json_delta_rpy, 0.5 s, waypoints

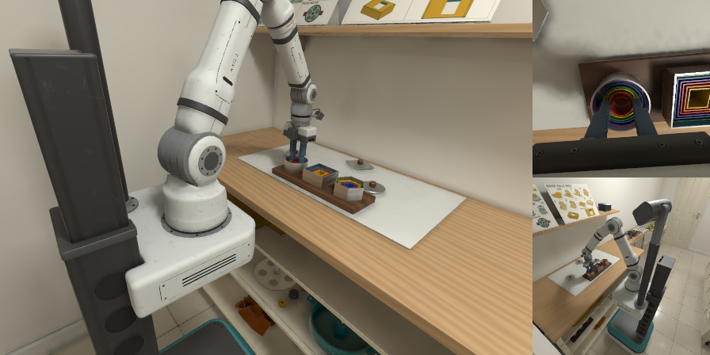R 501 100 74, 0 0 -100, 2 -100 0, 31. Base. Camera -187 -531 433, 59 68 -43, 77 -64 4

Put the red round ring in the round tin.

{"arm": {"position": {"x": -0.4, "y": 0.8, "z": -2.7}, "rotation": {"roll": 0.0, "pitch": -0.1, "yaw": 0.0}, "grip": 0.37}}
